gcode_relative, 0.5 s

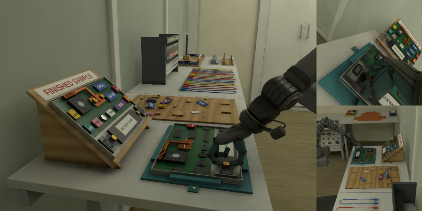R 494 293 784, 0 0 -100, 98 -17 0, 10, tips 14 24 90, 17 54 92, 6 38 59. Base. Camera 622 885 1124, 6 -95 -30, -100 -6 -1

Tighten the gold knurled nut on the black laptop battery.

G91 G1 X0.0 Y0.0 Z0.0 A0.0 B0.0 C0.0 S0.0
M100 (thumb) 0.9 11.2 -2.4
M100 (index) -1.6 -12.2 -3.5
